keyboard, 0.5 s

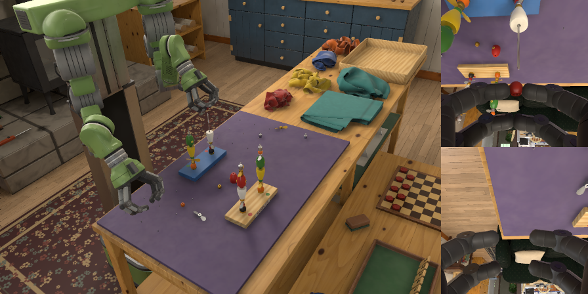R -244 714 767, 50 78 -37, 59 0 81, 30, tips 18 -23 131, 18 23 131, -18 23 131, -18 -23 131. L -80 638 1176, 48 77 -41, 65 0 76, 10, tips 18 14 130, 18 -12 130, -18 -7 131, -18 6 130. Base. Camera 1679, -4 57 82, 100 7 0

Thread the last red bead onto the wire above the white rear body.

R> x1 L> d1 f6 w2 x3
